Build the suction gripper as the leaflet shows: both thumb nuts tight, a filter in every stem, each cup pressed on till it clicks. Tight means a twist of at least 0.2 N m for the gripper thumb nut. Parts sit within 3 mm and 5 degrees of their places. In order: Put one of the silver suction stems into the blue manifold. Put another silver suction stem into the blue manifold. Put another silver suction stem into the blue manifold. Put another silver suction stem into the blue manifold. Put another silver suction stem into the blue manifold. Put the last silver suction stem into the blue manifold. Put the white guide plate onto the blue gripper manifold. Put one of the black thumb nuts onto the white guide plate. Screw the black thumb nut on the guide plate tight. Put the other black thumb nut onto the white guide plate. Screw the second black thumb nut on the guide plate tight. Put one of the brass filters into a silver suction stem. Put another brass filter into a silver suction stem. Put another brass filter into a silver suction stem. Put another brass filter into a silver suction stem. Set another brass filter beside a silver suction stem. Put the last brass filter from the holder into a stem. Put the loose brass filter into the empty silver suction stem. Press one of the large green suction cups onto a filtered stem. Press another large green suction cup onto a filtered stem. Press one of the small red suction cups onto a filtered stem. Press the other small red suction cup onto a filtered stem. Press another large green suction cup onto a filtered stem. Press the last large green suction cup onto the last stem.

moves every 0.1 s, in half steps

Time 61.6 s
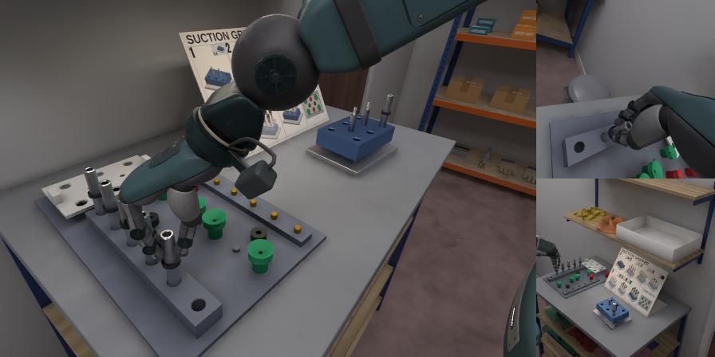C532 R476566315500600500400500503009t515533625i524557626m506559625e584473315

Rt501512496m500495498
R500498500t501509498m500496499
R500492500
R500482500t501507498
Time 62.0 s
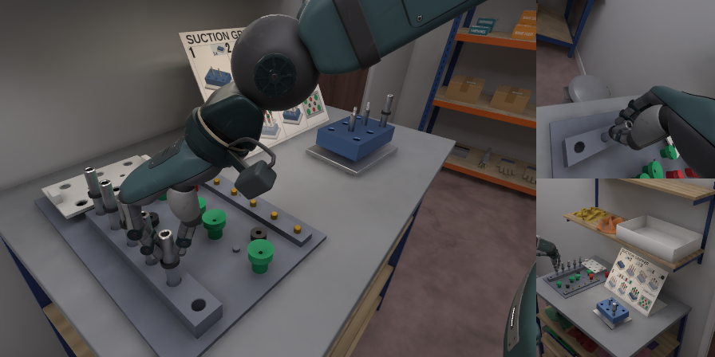C532 R476566315500600500400500503008t515535625i525558626m506559626e584473315

R500470500t501508498m500495498
R501460502
R504460507500502500500
R511468516500504500500t501509497i498495498
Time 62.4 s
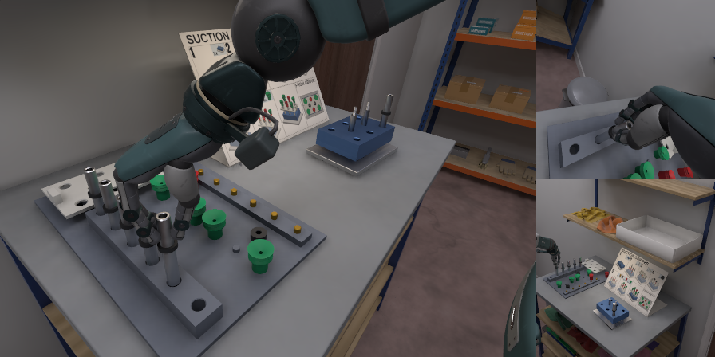C532 R476559315500600500400500503008t515535625i525558626m506559626e587472316

R522480535500508500500
R534486555500512500500
R548488576500516500500
R556490588500520500500t501510497
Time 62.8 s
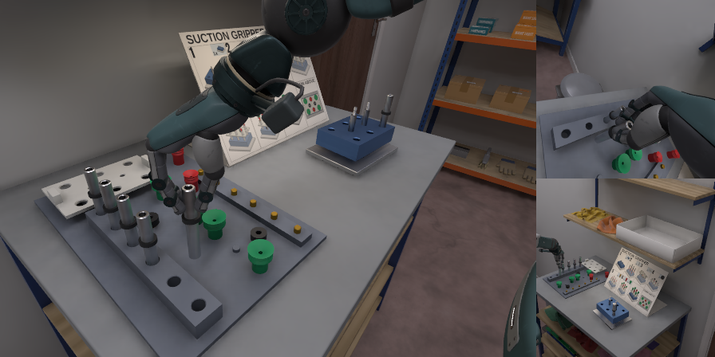C532 R483555325499600500401499511008t515535624i524558625m506559626e593469317

R560492597499522498500m500494497
R561494601501522498500t501511496
R561494601501524498500
R561494601500524500500t501511497
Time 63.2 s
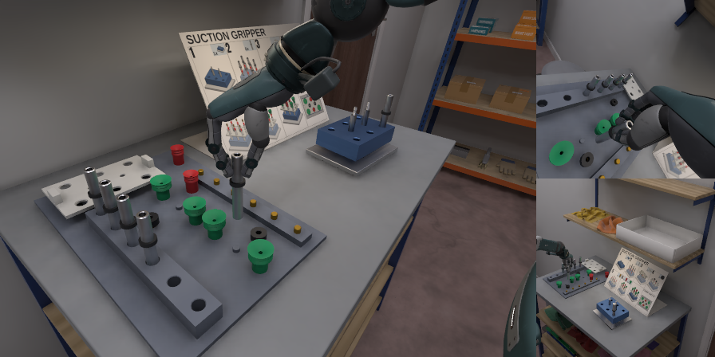C532 R495554344500600500404500527008t515535624i524557625m507558625e602467319

R562492603502526499500
R564492605502526499500
R564492603501526498500
R564490603501526498500
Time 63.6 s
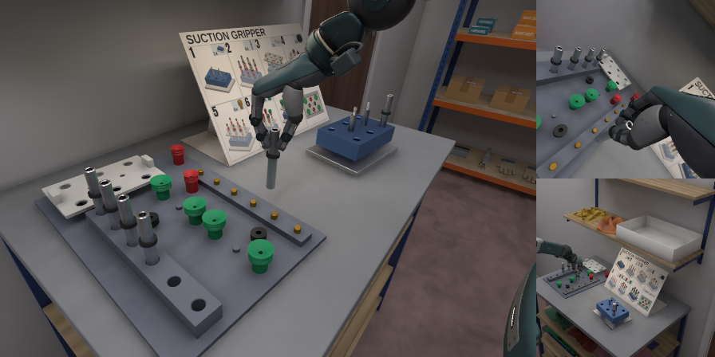C532 R507552364500600499410500544008t515535625i524557625m507558625e609466320

R564490605502526499500
R564490605502528499500
R564490605502528499500
R562490605501526498500
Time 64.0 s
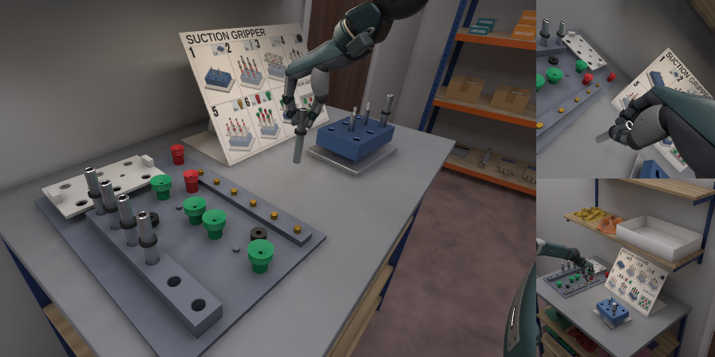C532 R520550384499600500420500560008t515535625i524557625m507558625e612465321

R564492605501526498500
R564492605502526499500
R566492604502526499500
R566492604502526499500
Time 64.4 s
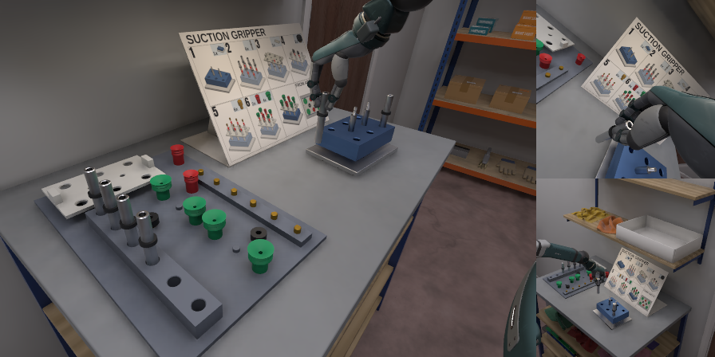C532 R532548404500600500432500573008t515535625i524557625m507558625e611466325

R568494604499526498500
R570494601500524500500
R571496599502524499500
R573496598502522499500
